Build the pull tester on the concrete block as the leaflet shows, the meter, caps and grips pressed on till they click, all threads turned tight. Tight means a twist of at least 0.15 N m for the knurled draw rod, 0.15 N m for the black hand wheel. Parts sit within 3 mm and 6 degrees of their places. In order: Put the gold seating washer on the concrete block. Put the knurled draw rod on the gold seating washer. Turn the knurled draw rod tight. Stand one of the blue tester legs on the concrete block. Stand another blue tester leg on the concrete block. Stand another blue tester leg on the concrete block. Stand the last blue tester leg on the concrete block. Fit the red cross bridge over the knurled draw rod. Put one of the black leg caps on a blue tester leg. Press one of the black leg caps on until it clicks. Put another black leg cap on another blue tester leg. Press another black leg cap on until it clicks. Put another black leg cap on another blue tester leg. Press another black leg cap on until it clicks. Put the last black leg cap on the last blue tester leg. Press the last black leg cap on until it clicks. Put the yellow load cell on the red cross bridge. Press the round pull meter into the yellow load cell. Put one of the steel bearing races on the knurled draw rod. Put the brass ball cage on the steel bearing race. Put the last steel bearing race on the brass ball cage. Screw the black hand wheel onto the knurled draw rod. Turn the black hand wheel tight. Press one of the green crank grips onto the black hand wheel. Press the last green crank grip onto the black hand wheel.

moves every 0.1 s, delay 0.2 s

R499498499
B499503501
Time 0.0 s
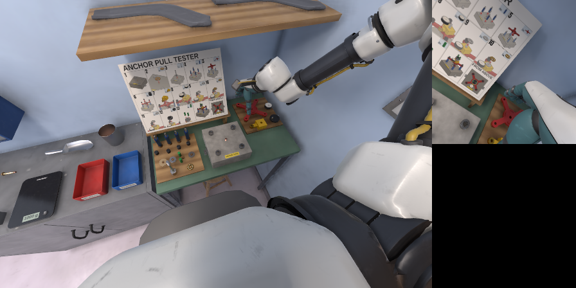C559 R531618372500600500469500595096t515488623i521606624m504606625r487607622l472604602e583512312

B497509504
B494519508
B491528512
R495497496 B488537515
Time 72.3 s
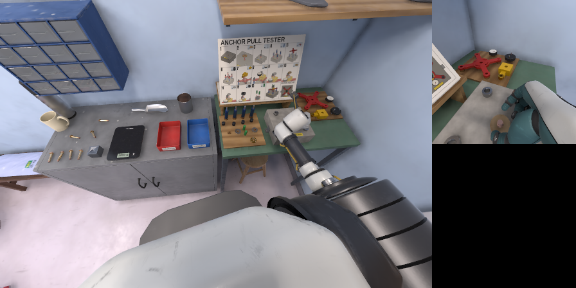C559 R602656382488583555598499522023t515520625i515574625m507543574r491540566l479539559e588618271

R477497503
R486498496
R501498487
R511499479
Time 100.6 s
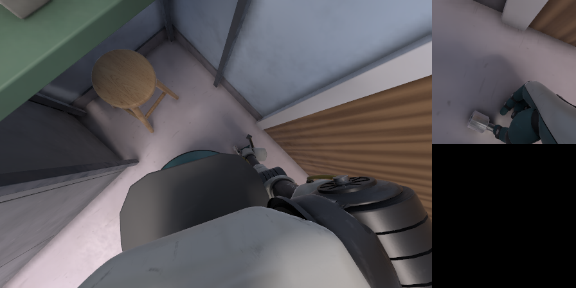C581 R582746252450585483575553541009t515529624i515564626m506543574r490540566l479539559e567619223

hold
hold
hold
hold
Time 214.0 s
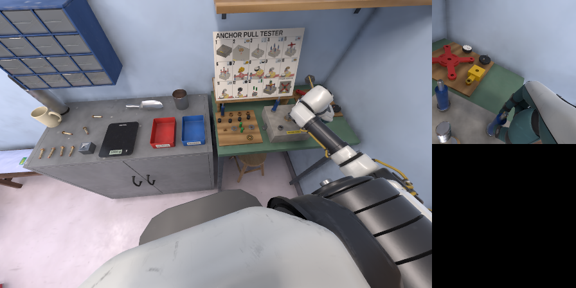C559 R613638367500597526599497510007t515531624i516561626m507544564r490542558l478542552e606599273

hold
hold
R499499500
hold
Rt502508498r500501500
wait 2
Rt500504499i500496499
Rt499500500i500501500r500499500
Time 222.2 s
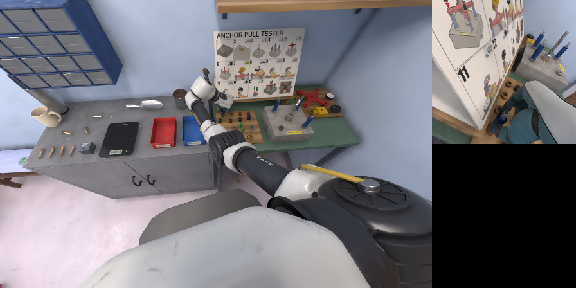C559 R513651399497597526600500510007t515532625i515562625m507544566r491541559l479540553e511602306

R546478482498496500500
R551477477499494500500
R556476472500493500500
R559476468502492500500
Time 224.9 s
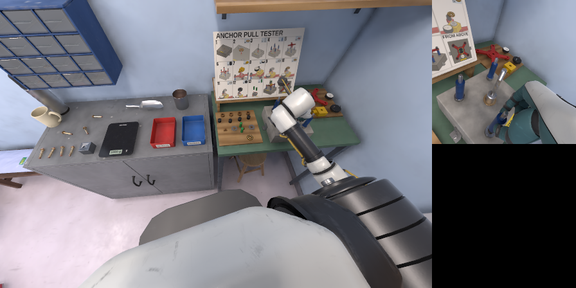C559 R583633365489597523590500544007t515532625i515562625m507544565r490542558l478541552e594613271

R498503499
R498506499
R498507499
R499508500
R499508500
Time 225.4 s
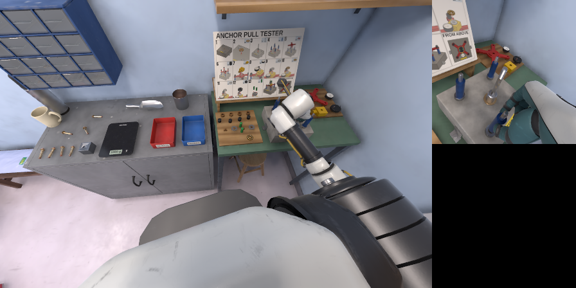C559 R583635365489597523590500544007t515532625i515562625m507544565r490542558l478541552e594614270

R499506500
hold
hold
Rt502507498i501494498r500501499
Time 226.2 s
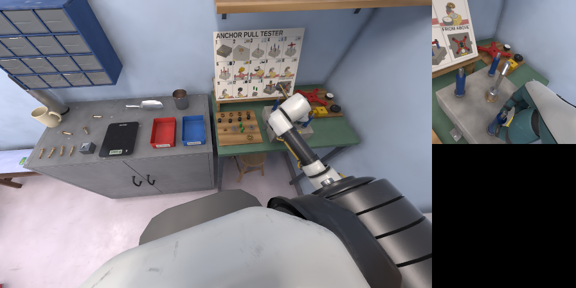C559 R583638365489597523590500544008t516531624i515563625m507544565r490542557l478541552e592616269

Rt500493500i500506500m500499503r500500502l500499502
Rt500496500i500504500m500498504l500499504
Ri500502500m500499507r500499506l500499503
R499498500m500500506
R499488500r500499505l500500502
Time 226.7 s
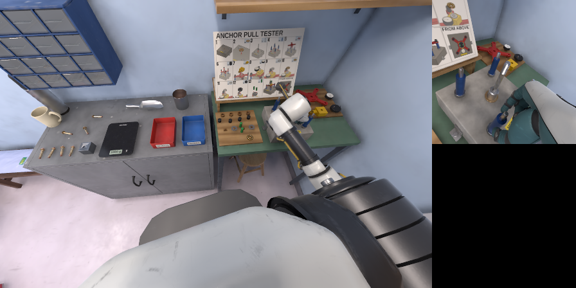C559 R583638365489597523590500544016t515525625i515569625m507543567r490541559l478540554e592615269

R499476500r500500502
R504465503499498499500m499501501r500500502
R512462508497495498500l501500502
R526470517494489497500
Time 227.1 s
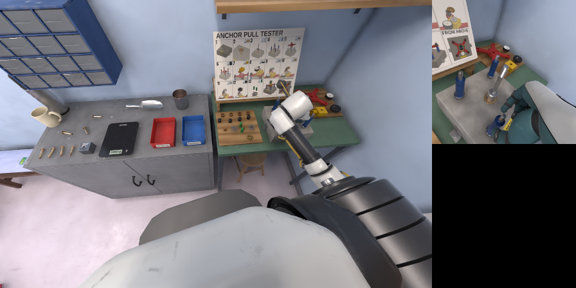C559 R583634365489597524590500544017t515525624i515569625m507543573r490540565l478540557e594614271

R538485524493484496500m500500501
R546501528493482495500l500499501
R548511528494481495500
R548519526495480496500
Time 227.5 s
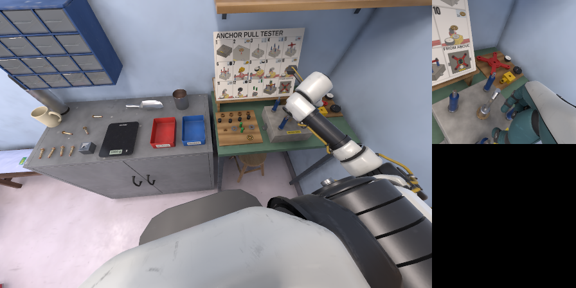C559 R593624370490598516584500555017t515525624i515569625m506544574r490540566l479540559e610593276

R549523523496479495500
R549528518497479495500
R548533513497479495500
R546538507498480496500
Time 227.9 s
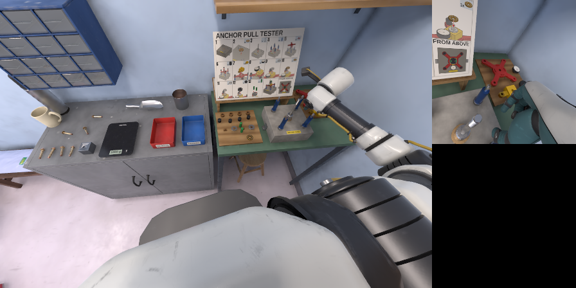C559 R612630380493600506566500575017t515525624i515569625m506543574r490540566l478539559e614584278

R543541503499480496500
R536537499500483496500
R528530498500486497500
R516519497500492498500
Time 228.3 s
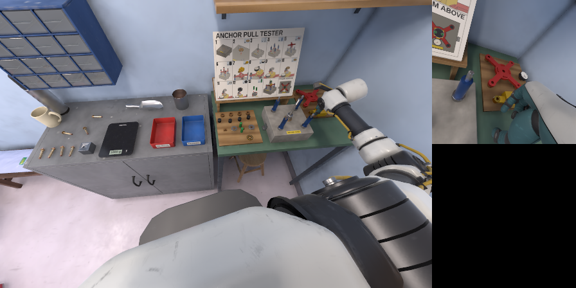C559 R630644384497600501544501590017t515525624i515569625m506543574r490540566l478539559e610590280

hold
R500501498500499499500
hold
hold
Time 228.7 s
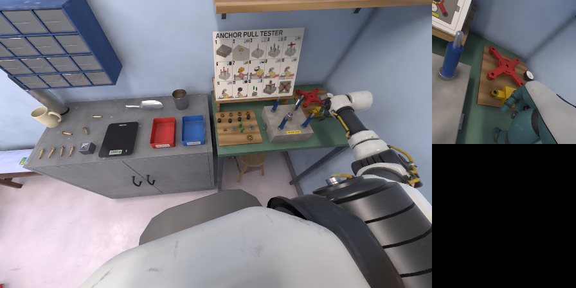C559 R638653383499600500532500595017t515525624i515569625m506543574r490540566l478539559e606593283

hold
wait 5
B499497502
B497493506
B495488509
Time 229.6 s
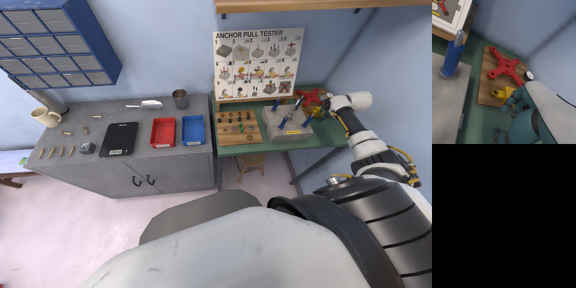C559 R638653384500600500531500595017t515525624i515569625m506543574r490540566l478539559e606593284

B493484512
R500498498 B491480515
B490477518
B489474520
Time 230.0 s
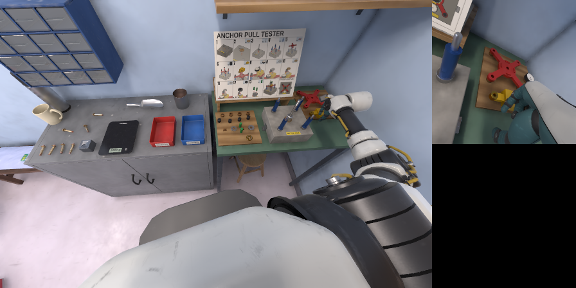C559 R639653384500600500531500595017t515525624i515569625m506543574r490540566l478539559e607593284

B487470523
B486467525
B485464528
B485463529
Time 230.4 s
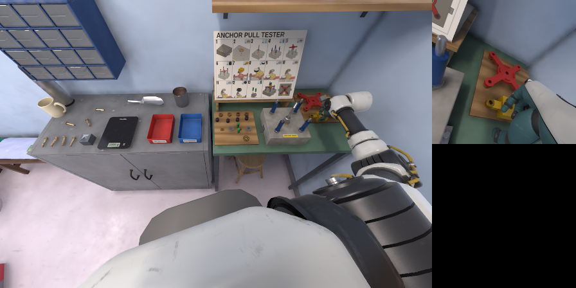C559 R638653383500600500531500595017t515525624i515569625m506543574r490540566l478539559e607593283

B484461530
B483460530
B483460531
B483460531
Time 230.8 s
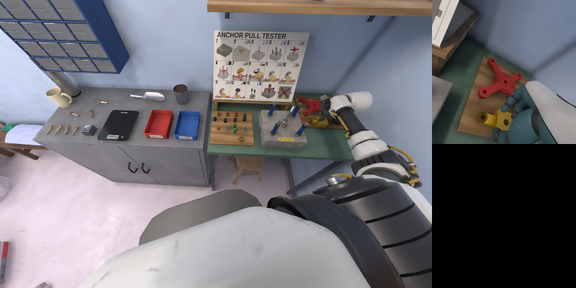C559 R638653383500600500531500595017t515525624i515569625m506543574r490540566l478539559e607593284

B483459531
B483460531
B484462530
B485463529
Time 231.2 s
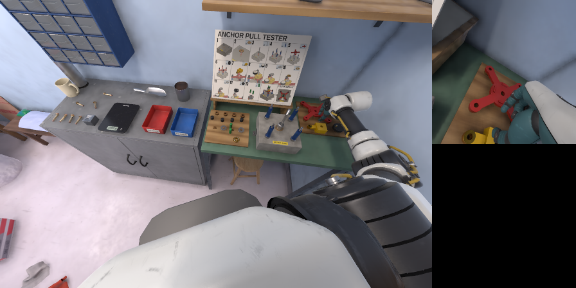C559 R638653383500600500531500595017t515525624i515569625m506543574r490540566l478539559e607593283

B486465526
B487468524
B488471522
B489474520
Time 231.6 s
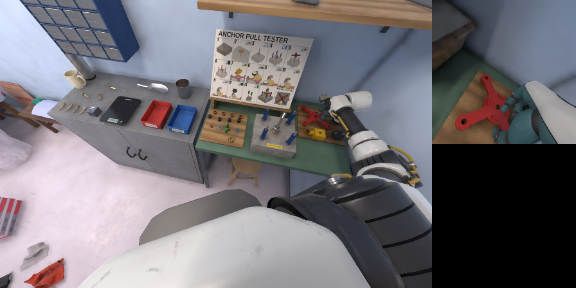C559 R638653383500600500531500595017t515525624i515569625m506543574r490540566l478539559e606593283

B490478517
B492482515
B494486511
B496490508
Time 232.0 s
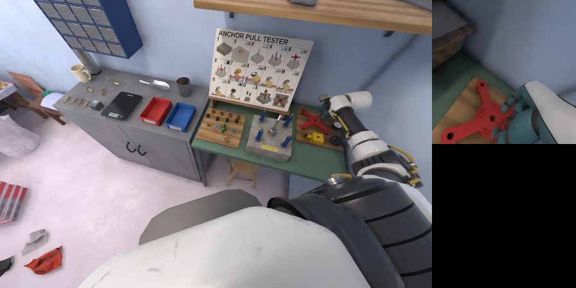C559 R638653383500600500531500595017t515525624i515569625m506543574r490540566l478539559e606593283

B497494504
hold
hold
hold
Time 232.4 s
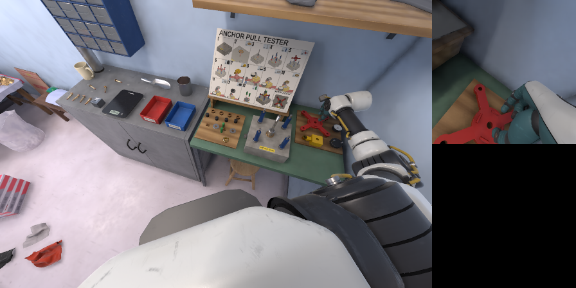C559 R638653383500600500531500595017t515525624i515569625m506543574r490540566l478539559e606593283

hold
hold
hold
R499499499
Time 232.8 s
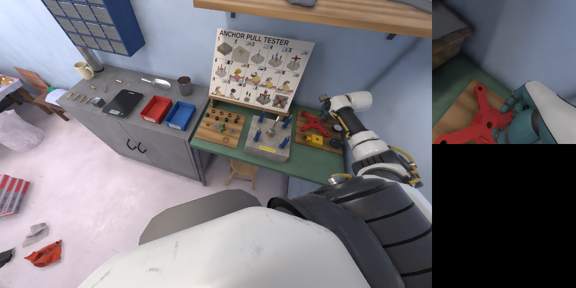C559 R638653383500600500531500595017t515525624i515569625m506543574r490540566l478539559e607593283

Re494499504
Re490496506
Re488493508
Re487493508
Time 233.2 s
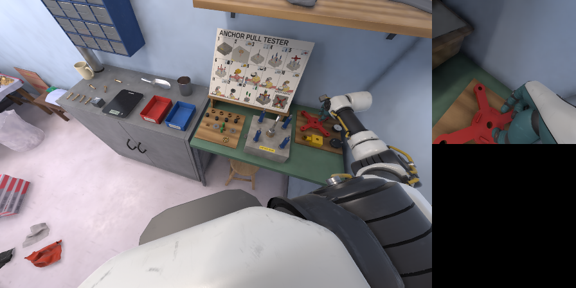C559 R638654383500600500531500595017t515525624i515569625m506543574r490540566l478539559e606593283

R498499498e489494507
Re492495506
hold
hold
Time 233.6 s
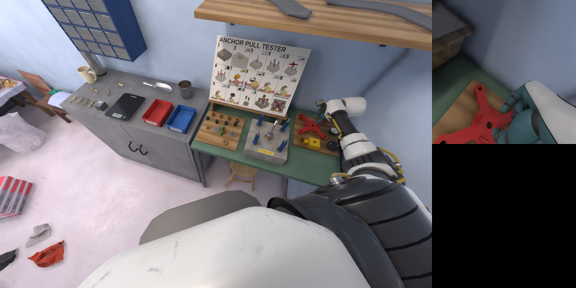C559 R638660384500600500531500595017t515525624i515569625m506543574r490540566l478539559e602597286

hold
hold
hold
hold
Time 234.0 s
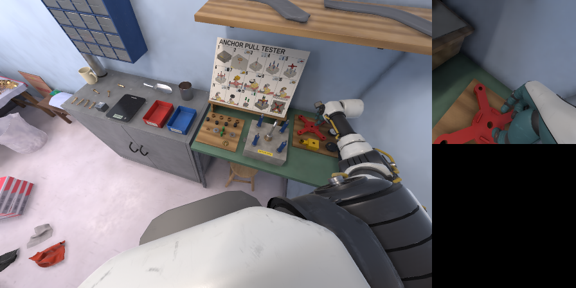C559 R638661384500600500531500595017t515525624i515569625m506543574r490540566l478539559e601598286

Rt500498501i500503501m500500502
Rt499489502i501513502m499502515
Rt499476501i503525501m498519538
Rt500469499i507529499m498544547
Rt501474497i505521498m500553534
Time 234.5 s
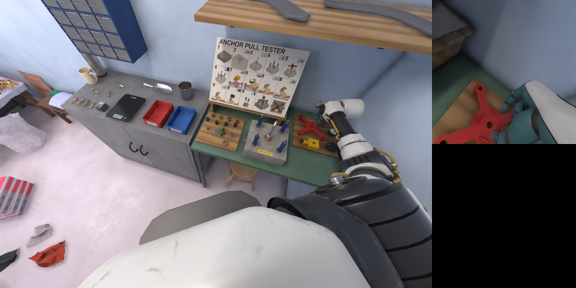C559 R638661384500600500531500595027t515518626i516578627m506543584r490540566l478539559e601598286

Ri505512497m502545513
Rm502525501
hold
Rt500502501i501498501m500499500
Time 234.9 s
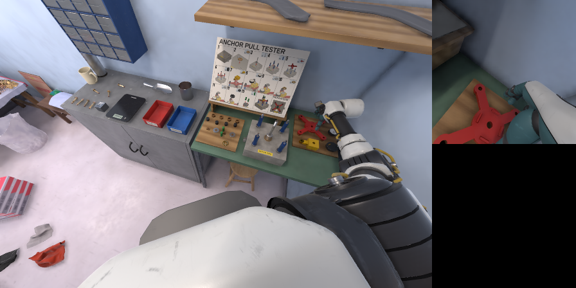C559 R638661384500600500531500595096t515489624i522604625m506600626r490540566l478539559e601598286

R500503498t500507501i500493501m500495500
R502510497
R502511497m500496500
R501505498t500504501i500500501m500499500r500500499
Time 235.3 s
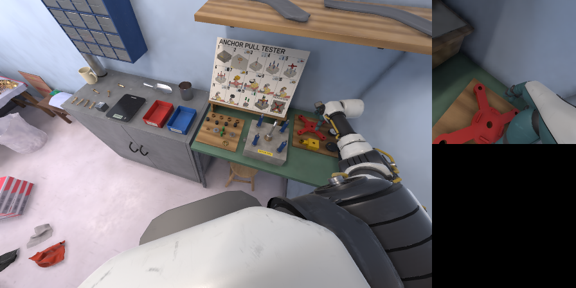C559 R638662384500600500531500595094t515492624i523600626m506601626r490540566l478539559e601598287

Rt499498500i500501500m500499500
Rt500499501i500498500
Rt500503501i500495500m500497500r500500498l501500498
Rt500505501r500500497
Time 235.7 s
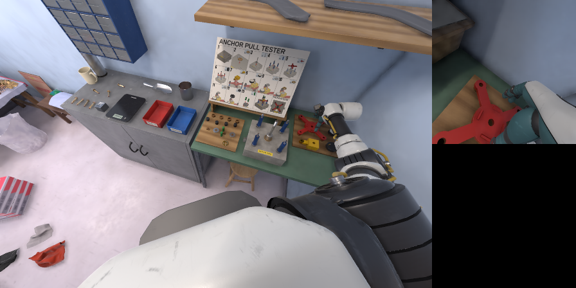C559 R639665383500600500531500595089t515495625i523599626m506599625r490540566l478539559e599599288

Rm500497500r500500497l501501497
R498505499t500497499i500503500m500501500r500500502l500500502
R497514499t500498500i500501500m500499500r500500502l500500502
R496520499t500496499i500503500m500502500
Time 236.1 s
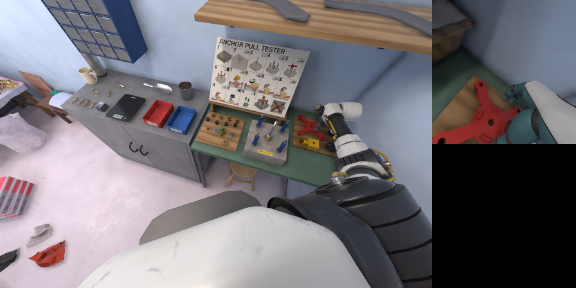C559 R639665383500600500531500595081t515500626i523595626m506596625r490540563l479539557e599599288

R496518499500500499500i500501499r500500501l500500501
R497511499t500499499
R498504499
hold
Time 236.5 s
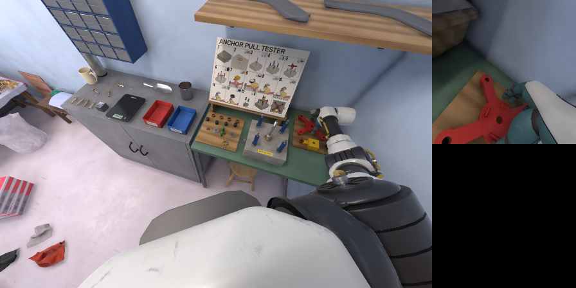C559 R638673384500600500531500595087t515496625i523598626m506598625r490540566l479539559e595601291

hold
hold
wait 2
R499496497
hold
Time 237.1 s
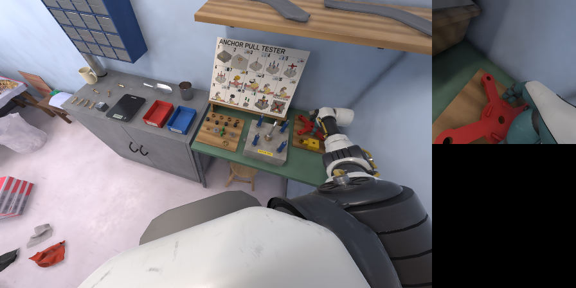C559 R638673384500600500531500595088t515495624i523598625m506598625r490540566l479539560e593601293

hold
hold
R497497499t500502500i500496500m500498500
R496497499t500505500i500493500m500495500
Rt500505500
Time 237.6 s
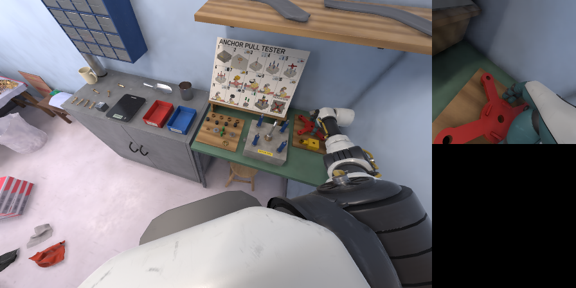C559 R638673383501600500531500595088t515495624i523598625m506598625r490540566l479539560e594601292

R498498499t500505500i500494500m500495500
Rt500505500i500493500m500495500
Rt500505500i500494500m500495500
Rt499500500i500499500m500495500
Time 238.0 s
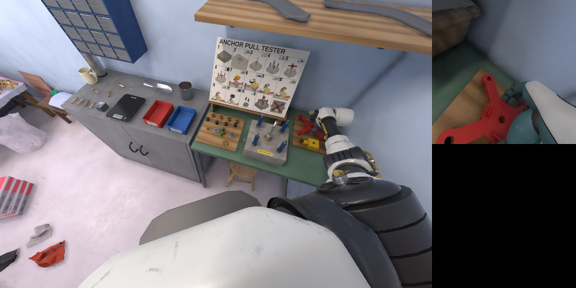C559 R638673384501600500531500595077t515501624i523591625m506593625r490540566l479539560e594602292

R498496498t500499500m501495500
R498490498m501495500
R498482498t500507501i500496501m500498500
R499472498t501519500i500490500m500494499r500501498l500500498
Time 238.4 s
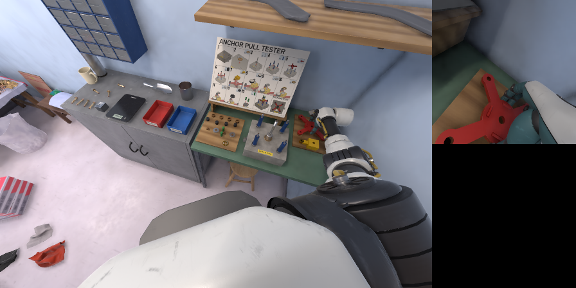C559 R638673384500600500531500595072t515501624i524588625m506588626r490540566l479539560e594602292

R499464498500502500500t501529498i499485499m500489498r500500497l501500497
R500452497500506501500t501529496i499485498m500486497r500500497
R499444497500509501500t499498500i500497501m500497501r500500502l500500502
R498458497500507501500t499497501i501498501m500498502
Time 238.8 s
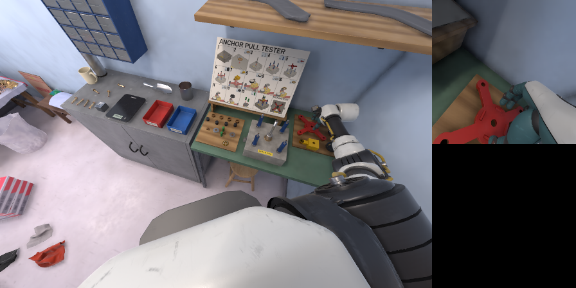C559 R638665384501600500532500595048t516517625i523579625m506581625r490540564l479539558e600599287

R498480498t499497502i501498501m500498502
Rt500502500i501495500m500495500
Rt500504500i500495500m500494500
Rt500505500i500495500m500495500
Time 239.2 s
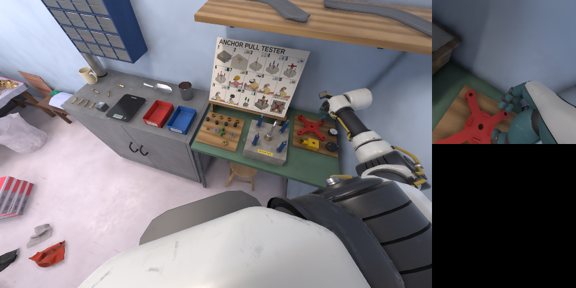C559 R638650383500600500540500592035t515523624i524572625m506574626r490540566l478539560e608592282

R498498499t500504500i500494500m500495500
Rt500504500i500495500m500495500
Rt500504500i500494500m500495500
Rt500504500i500494500m500495500
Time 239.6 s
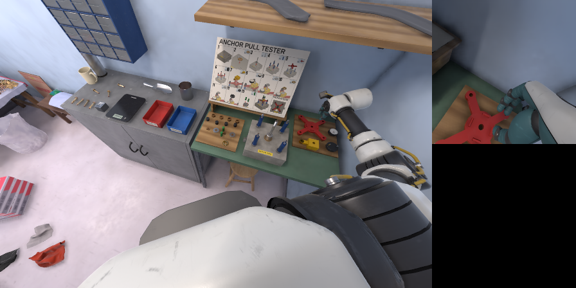C559 R638650383499600500540500592023t515529624i524566626m506568625r490540566l478539560e608592282

Rt500504500i500494500m500494500
Rt500504500i500494500m500495500
Rt500504500i500494500m500494500
Rt500505500i500494500m500494500
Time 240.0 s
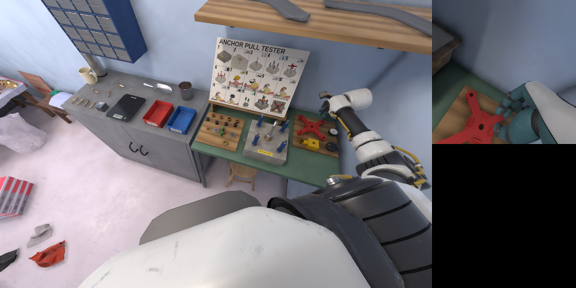C559 R638650383499600500540500592012t515533624i524558626m506561626r490540566l478539560e608592282

Rt500505500m500494500
R499505499500499500500t500490500i500516500m500512500
R499518500500496500500t500476500i501526500m500525500
R499531500500493500500t500465500i500535500m500531500
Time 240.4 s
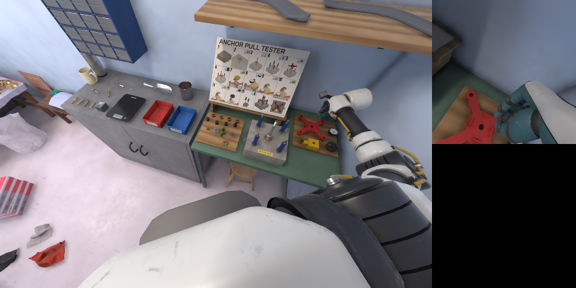C559 R638650383499600500540500592000t515538625i524552626m506554626r490540566l478539560e608592282

R499536501500493499500t500466499i499533499m500533499
R499530500500495499500m500522499
R498517500
Rt500497500
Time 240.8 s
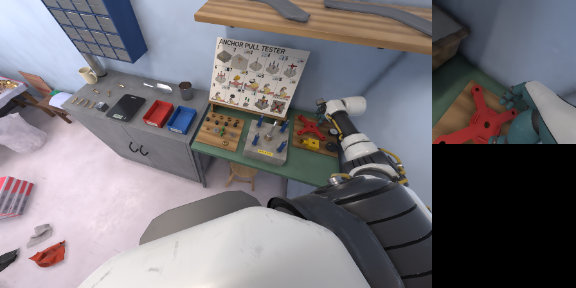C559 R638660383499600500533501594066t515506625i524587627m506586626r490540566l478539560e602597286

hold
hold
R499507498
R499516498501499500500
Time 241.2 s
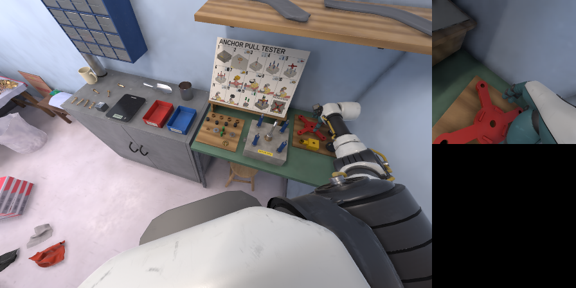C559 R638665384500600500531500595088t515495624i524598625m507598625r490540566l478539560e599599288

R498520498
R498516499
R498508498
R498502498
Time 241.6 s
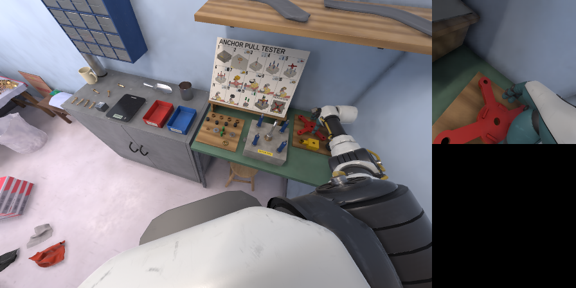C559 R638670384500600500530500595088t515495624i524598625m507598625r490540566l478539560e596601290

hold
hold
hold
Rt500505500i500495500m500495500
hold
